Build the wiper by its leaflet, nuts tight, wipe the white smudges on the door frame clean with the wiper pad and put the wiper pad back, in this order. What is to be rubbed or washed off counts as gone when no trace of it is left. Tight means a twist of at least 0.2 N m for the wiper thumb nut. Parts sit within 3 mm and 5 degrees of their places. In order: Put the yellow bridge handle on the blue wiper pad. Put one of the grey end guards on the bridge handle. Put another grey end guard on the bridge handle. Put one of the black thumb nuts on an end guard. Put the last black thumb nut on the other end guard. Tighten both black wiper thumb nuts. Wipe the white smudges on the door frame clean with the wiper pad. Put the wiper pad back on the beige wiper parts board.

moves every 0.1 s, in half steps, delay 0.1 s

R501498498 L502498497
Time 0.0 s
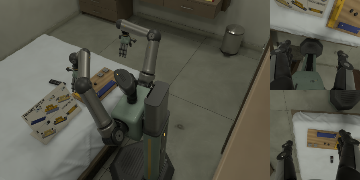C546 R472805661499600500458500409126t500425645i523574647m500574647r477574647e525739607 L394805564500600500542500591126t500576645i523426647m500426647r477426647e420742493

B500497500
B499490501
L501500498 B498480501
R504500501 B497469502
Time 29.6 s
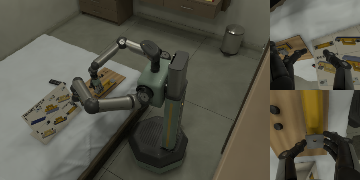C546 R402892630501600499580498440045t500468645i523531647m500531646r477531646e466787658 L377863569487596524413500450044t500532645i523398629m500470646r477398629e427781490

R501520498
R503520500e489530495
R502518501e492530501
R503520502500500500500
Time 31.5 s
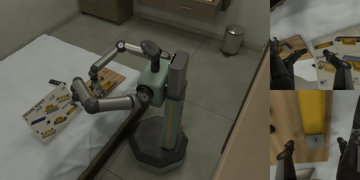C546 R402899630503600498580497441126t500426646i523600632m500573647r477601631e464793657 L377863569487596524413500450044t500532645i523398629m500470646r477398629e427781490

R502472501
R502446501r500501500
R501436506
R501442508t500502500m500499500
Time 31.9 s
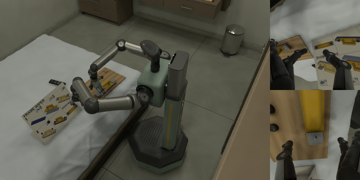C546 R402892630502600498580497441126t500425645i523602629m500574647r477603628e466788658 L377863569487596524413500450044t500532645i523398629m500470646r477398629e427781490

R498456513500496500500t500505500m500495500
R495468521500490500500t500509500m500492500
R494478525500484500500t500510500m500490500
R496486524500480500500t500510500m500490500
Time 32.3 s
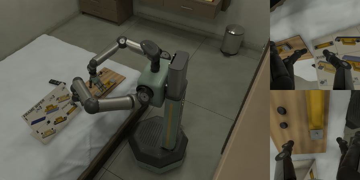C546 R401883635502600499584497446115t500433645i523603629m500565647r477603629e467783659 L377863569487596524413500450044t500532645i523398629m500470646r477398629e427781490

R496492527500478500500t500509500m500489500
R494496530500476500500t500507499m500490499e498510503
R493498531499476502500t500506499m500490499e497514508
R491500533500478503500t500506500m500490500e497514508
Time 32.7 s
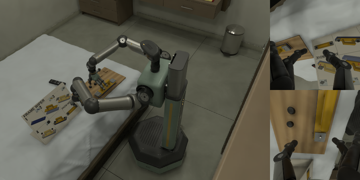C546 R399882640502600499592497460095t500441645i523603629m500554647r477603629e468784660 L377863569487596524413500450044t500532645i523398629m500470646r477398629e427781490

R491498533502478501500t500507500m500489500e497514505
R494498533500478500500t500508500m500488500e495518507
R494498533500478500500t500509500m500488500e497520508
R491498533499478502500t500509500m500488500
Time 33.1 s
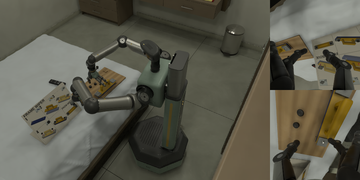C546 R397882648502600499598498478073t500449645i523603629m500540646r477603629e467786663 L377863569487596524413500450044t500532645i523398629m500470646r477398629e427781490

R491500533500478500500t500509500m500494500
R494498533500478500500t500508500m500495500e496514499
R494498533502478501500t500508500m500496500e496516502
R493500534500478503500t500509500e494516501
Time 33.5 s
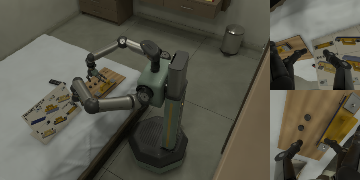C546 R395882654502600499600498493058t500457645i523603629m500533647r477603629e467788663 L377863569487596524413500450044t500532645i523398629m500470646r477398629e427781490

R491498533499478502500t500510500e494518498
R494498533500478500500t500503499i500499501m500494499e495516497
R494500533500478500500t500501500i500500499m500499500e495514494
R494502530499478502500t500502500i500500499e493518495
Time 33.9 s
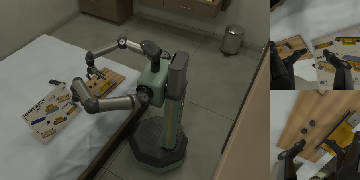C546 R393882661501600499600499510046t500465645i523602629m500528646r477603629e467790664 L377863569487596524413500450044t500532645i523398629m500470646r477398629e427781490

R493504527499478502500t500503500i500501500m500499500e493520495
R496510524500480500500t500507499i500499501m500492498r500498502e493520493
R497522518500486500500t500502500i500501500m500501500r500500499e492528494
R499536516t500501500e489544495
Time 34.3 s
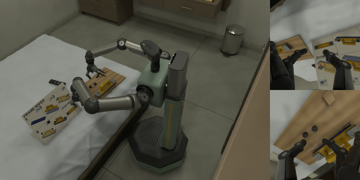C546 R392884667501600499597500525039t500468645i523602629m500525646r477602630e466794664 L377863569487596524413500450044t500532645i523398629m500470646r477398629e427781490

R500550510502498501500
R502556501r500504496
R503544500r500504496
R504526501m500501500r500504496
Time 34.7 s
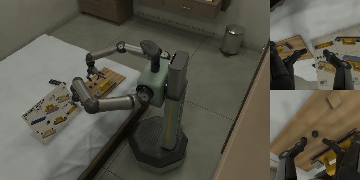C546 R391895668501600499596499527043t500468645i523603629m500529646r477599632e464802663 L377863569487596524413500450044t500532645i523398629m500470646r477398629e427781490

hold
R503502500
hold
Rr500504496
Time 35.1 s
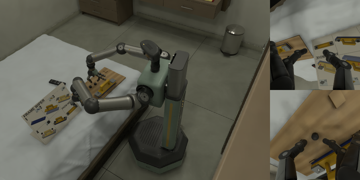C546 R391897668500600499596500527044t500468645i523603629m500530646r477599633e464803663 L377863569487596524413500450044t500532645i523398629m500470646r477398629e427781490

hold
hold
R504510501t500503500m500497500r500504496
R504524501t500502500i500499501e495530494
R504530501497500500500t500507499i500497502m500489498r500502498e495538494
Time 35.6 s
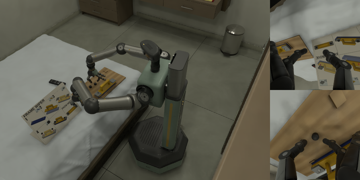C546 R391899668500600500596500527042t500469645i523603629m500529646r477598633e464806663 L377863569487596524413500450044t500532645i523398629m500470646r477398629e427781490

R504526501t500502500i500499500m500498500r500504496
R506518502t500505500i500501499m500497500
R504510501t500506500m500497501 L503498507
R503502500t500507501 L503500544
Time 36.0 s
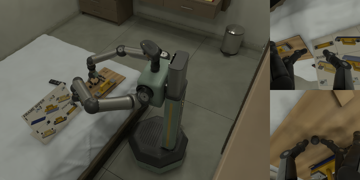C546 R392905669500600498596500527033t500473645i523602629m500524646r477598634e464809663 L377863569487596524413500450044t500532645i523398629m500470646r477398629e427781491

Rt500504500m500496500 L505502587
Rt500505500m500495500 L506504607e469488596
Rt500504499i500499501m500495499 L505504611497500500500
Rt500509497i500495504m500487496r500502498 L506504607
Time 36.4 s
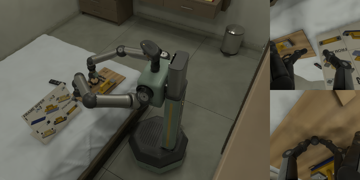C546 R391905668500600498596500527024t500478645i523603629m500519647r477598634e464809663 L377864587487596523413500450044t500532645i523398629m500470646r477398629e421778509

R506496502t500514495i500494505m500480492r500499501 L507508605
R513478502t500515494i500494505m500479491r500496503 L507512605
R525458503t500515495i500494505m500479491r500495504 L506514607e493510607
R554458503i500494505r500495504 L505518604500500500500
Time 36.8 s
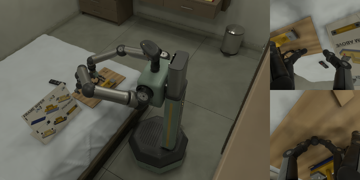C546 R393902669500600498596500527020t500480644i523597634m500518646r477594636e466805668 L378867610487597522413500450044t500532645i523398629m500470646r477398629e419780531

R581466506i500493505r500495503 L506524599
R593470507i500493505m500478491r500497502 L505528601499500502500
R594470505r500497502 L506532599
R593472504498498499500i500495503r500496502 L506536597
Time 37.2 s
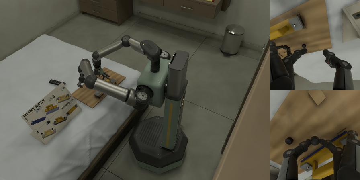C546 R409894670499600499596501527019t500480644i523590639m500518646r477589640e480795689 L379872633487597521413499450044t500532645i523398629m500470646r477398629e421786554

R591472503 L504536596500500500500
R590474504500498497500 L503536597
R584476505i500498501m500479491r500496502 L505540591499500502500e566560625
R552490502i500498501r500495502 L504548557
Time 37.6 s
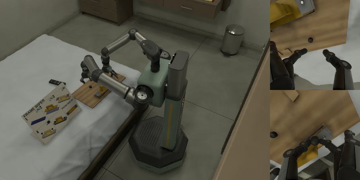C546 R431888671500600499596501528019t500480644i523585642m500518646r477585642e494791701 L380882656488597520413499450044t500532645i523398629m500470646r477398629e432797580

R517504500 L503552517
Rt500513495i500498501r500496502 L499552494
L499540494
Ri500498501r500498501 L502518497
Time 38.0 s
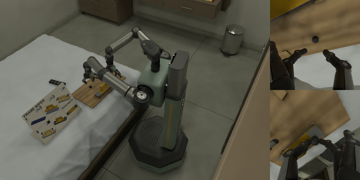C546 R433889671500600499596500528019t500480644i523583643m500518646r477580644e495791702 L381892659487597520413499450044t500532645i523398629m500470646r477398629e434805583

hold
L501498496
Ri500498501r500499500
hold
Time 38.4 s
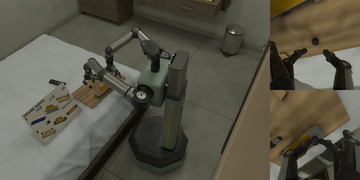C546 R433889671500600498596500528019t500480644i523582644m500518646r477578645e495791702 L381893659487597520413499450044t500532645i523398629m500470646r477398629e434805583

L502498497
hold
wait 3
R501498496 L502498494
hold
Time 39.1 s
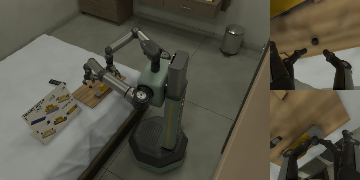C546 R433889671500600498596500528019t500480644i523581644m500518646r477577645e494791702 L381893659487597520413499450044t500532645i523398629m500470646r477398629e433805583

R501498496
hold
hold
R498508499502500501500 L502512497t500498500m500501500
R498516499 L502526497t500499500
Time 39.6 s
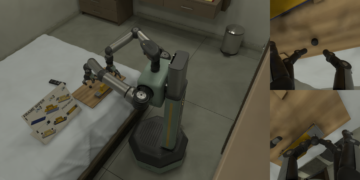C546 R433889671500600499596500528019t500480644i523581644m500518646r477577645e494792702 L381894659487597520413499450044t500532645i523398629m500470646r477398629e433806583

R498518499502500501500 L504532498501502498500t500495499i500501501m500507499r500501501
R498516499 L502528497t500499500i500500499m500501500r500500499
R500512497 L503528495t500499500i500500499m500501500r500500499
R501508498 L502528497t500494499i500502502m500507499r500502502
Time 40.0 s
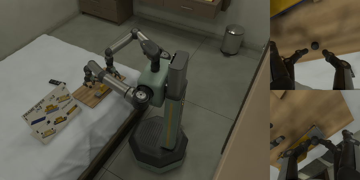C546 R432894671500600499596500528019t500480644i523581644m500518646r477577645e493794702 L381902659488597520413499451039t500530645i523399630m500473646r477399630e434810584

R501506498 L502520497t500499500i500499499m500500501r500499499
R501506498 L502510497t500496500i500499500m500503500
L502502497t500495501m500503501r500499499
Lt500494501
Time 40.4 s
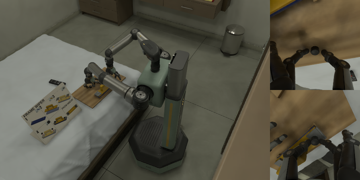C546 R432895671500600499596500528019t500480644i523581644m500518646r477577645e493795702 L381904659488597521413499451033t500527644i523397629m500476646r477398629e434813584

Lt500496500m500504500
L504502498501500498500t500494500m500505500
Lt500494500m500505500
L506498499
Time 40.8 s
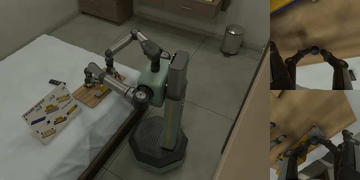C546 R432895671500600499596501528019t500480644i523581644m500518646r477577645e493795702 L380904658487597521413499451026t500524645i523397629m500481647r477397629e434813584

L506476499t500494498m500506498r500501501
L504448498t500490496i500503503m500514494r500505504
L501432496i500507506m500515494r500506505
L503432495t500496498m500508497r500506505
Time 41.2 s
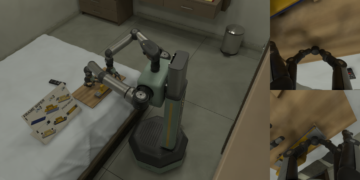C546 R432895671500600499596500528019t500480644i523581644m500518646r477577645e493795702 L381897659488597521413500451020t500521645i523398630m500483646r477400631e433806583

L509438491i500507505m500508497r500506505
L513446485t500495498i500506505m500509497r500506505
L524458466500504500500t500494498i500507505r500507505
L538470449500510500500t500493498i500507504m500509497r500507504
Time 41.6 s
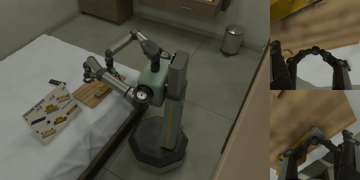C546 R432895671500600499596500528019t500480644i523581644m500518646r477577645e493795702 L383885657488597521413500451021t500522645i523406637m500483646r477406637e429796575

L553480432500512500500i500506504r500507504e460456414
L564490423500514500500i500505503r500507504e465460407
L567496418501514498500t500493498i500506503m500511496r500507504e471470406
L565502421500514497500t500491497i500504502m500513495r500507504
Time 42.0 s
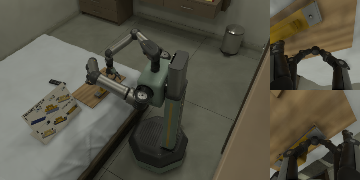C546 R432895671500600499596500528019t500480644i523581644m500518646r477577645e493795702 L394882642489597522409499459021t500521645i523414641m500483646r477415642e421787554

L549518441500510497500t500490497i500503502m500515494
L530532465498506499500t500488496i500504502m500517493r500503501
L514534483t500490497i500503501m500515494r500502501
L505522493t500494498i500501500m500509497r500502501
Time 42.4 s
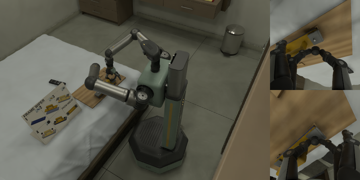C546 R432895671500600500596500528019t500480644i523581644m500518646r477577645e493795702 L403887631491597522406499465020t500521644i523419644m500483646r477421645e418788546

L502510497i500502500
Li500503501
Lm500510497
hold
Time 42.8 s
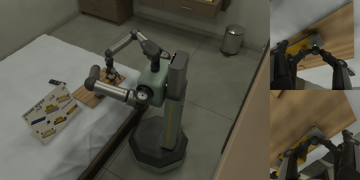C546 R432895671500600500596500528019t500480644i523581644m500518646r477577645e493795702 L403889630491597522406500465020t500521645i523422645m500483646r477422645e418789546

hold
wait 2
L500498500
hold
hold
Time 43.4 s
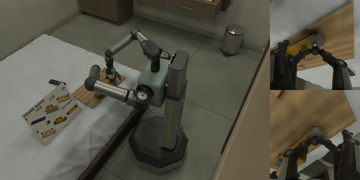C546 R432895671500600500596500528019t500480644i523581644m500518646r477577645e493795702 L403889631491597522406500465021t500521645i523423645m500483646r477422646e418789546

L500498500
hold
L503500500
L504508498
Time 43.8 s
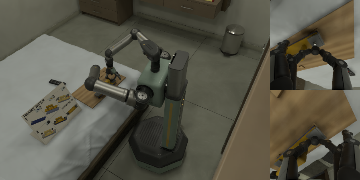C546 R432895671500600500596500528019t500480644i523581644m500518646r477577645e493795702 L403889631491597522406500465021t500521645i523423645m500483646r477422646e418789547

Ri500499500m500478490 L504516498
L503520500
L503518500
Rt500514495i500498501 L501512498
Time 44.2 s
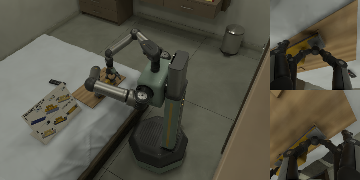C546 R432895671500600500596500528019t500480644i523580644m500518646r477577645e493795702 L403894631492597522406500465021t500521645i523423645m500483646r477422646e417792547

L501506498
L501506498
L501506498
L501504498
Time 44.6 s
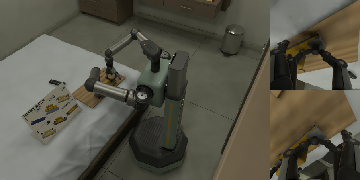C546 R432895671500600500596500528019t500480645i523578645m500517646r477577645e493795702 L403895631491597522406500465021t500521645i523423645m500483646r477422646e417793548

hold
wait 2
Rt500507498m500489496 Lt500497499m500505498
Rt500499500m500499500 Lt500499500m500500501
Rm500501500 L501498498498502499500t500501500m500499500
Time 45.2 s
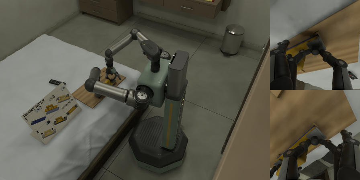C546 R432895671500600500596500528020t500480645i523578645m500518646r477577645e493795702 L403895631491597522406500465021t500522645i523423645m500483646r477422646e417793548

L500498500494504498500m500499500
Rt500499500m500500499 L499500502485510497500t500501500
Rt500501500i500517490m500499500r500521488 L498502503477516494500t500498500m500502500
R502498501t500503499i500524484m500496499r500525485 L499502502474516492500
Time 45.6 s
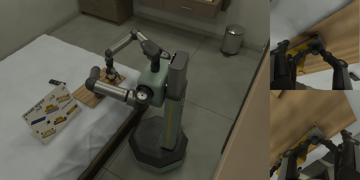C546 R432895671500600500596501528024t500478645i523578645m500520646r477578645e493795702 L403896631495599515404499471024t500523645i523423645m500481647r477422646e419793555

Rt500506498i500518488m500491498r500517489 L499500502476514493500t500499500i500475484m500501500r500475484
Rt500510497i500502499m500487496r500500499 L499498502483510496500t500497499i500476485m500505498r500477485
R501498498502506501500t500509497i500493505m500489496 L500498500491512499500t500496498i500486492m500507497r500487491
R501498498502546501500t500507498i500493505m500491497r500496503 L501500498497548500500t500497499i500501501m500505498r500498498e513486519
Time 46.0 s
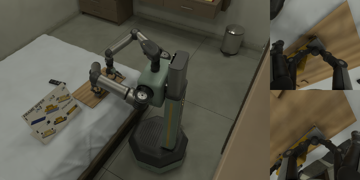C546 R432895671500600500596501528021t500479645i523596634m500518646r477593637e493795702 L403896631500600500402500480023t500522645i523403634m500482647r477403634e424793566

R501498498500588500500t500506499i500493504m500493498r500499501 L500498497502590501500i500506504m500505499
R501498498500610500500t500505499i500493504m500494499r500501499e497508500 L500498497502610501500t500496499m500507498r500498498
R501498498500612500500t500504499m500495499r500503498 L501498498500614500500t500495499i500506504m500509497r500499499e510486510
R501498498500614500500t500503499i500498501m500497499r500504497e498496496 L501498498500616500500i500506504r500499500e502500504
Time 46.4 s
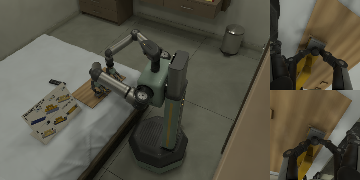C546 R432895671500600500593500464021t500479645i523587640m500518646r477589640e493797702 L403896631500600500410500544022t500522645i523408637m500482646r477408638e427787568

R501498498500614500500t500502499i500501500m500497499e498496496 L501500498500614500500t500496499i500504502m500506498e499506502
R501498498500612500500t500501500m500499500r500501500 L501498498500612500500t500499500i500499499m500502500r500499499e499506502
R501498498500606500500t500499500m500499500r500499501e497500498 L501498498500606500500t500501500i500496497m500499500
R501498498500574500500m500501500 L501498498501574498500m500499500e502500501
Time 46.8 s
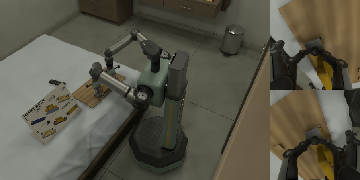C546 R432895671500600500535500407023t500479645i523587640m500519647r477590639e493797702 L402896631500600499474501596023t500522645i523411639m500482647r477408638e427787569

Rt500499500 Lt500501500m500499500e493514495
R501498498500466500500t500499500m500501500 L501500498502468501500t500501500m500499500
R501498498500414500500t500497500m500503500e496482492 L500498497499414502500t500502500m500498500
R501498498502392501500 L501498498500390500500
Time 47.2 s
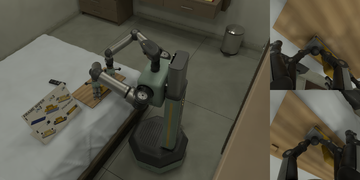C546 R432895671500600499533500406025t500477645i523587641m500520647r477589640e493795702 L403896631500600500477500597026t500523645i523409637m500480647r477408638e425791567

R501498498502388501500t500498500i500505496r500505497 L501498498500386500500t500501500i500495497m500497500r500496498
R501498498500388500500i500510493r500508494 L500500497500388500500i500492495m500498500r500493494
R500498500500386500500t500503500i500515489m500498500r500512490 L501500498500386500500t500498500i500490493m500502500r500490492e494526498
R500498500500388500500t500503499m500497499 L501498498500386500500m500503499
